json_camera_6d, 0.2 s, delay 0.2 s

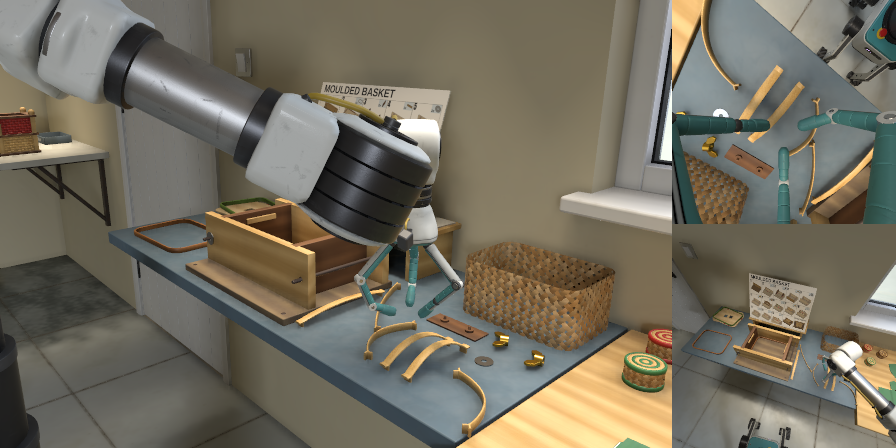R 116 162 956, 0 96 29, -74 -19 65, 40, tips 0 -27 167, 23 13 168, -23 13 168. Base. Camera 483, 0 -96 -28
{"arm": {"position": [0.116, 0.162, 0.956], "rotation": [-0.678, 0.213, -0.704, -0.735, -0.193, 0.650], "gripper": 0.040, "thumb": [0.000, -0.027, 0.167], "index": [0.023, 0.013, 0.168], "middle": [-0.023, 0.013, 0.168]}, "base": [0.000, 0.000, 0.000]}

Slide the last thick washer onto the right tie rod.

{"arm": {"position": [0.116, 0.162, 0.957], "rotation": [-0.677, 0.213, -0.704, -0.736, -0.193, 0.649], "gripper": 0.040, "thumb": [0.000, -0.027, 0.167], "index": [0.023, 0.013, 0.168], "middle": [-0.023, 0.013, 0.168]}, "base": [0.009, -0.085, 0.002]}
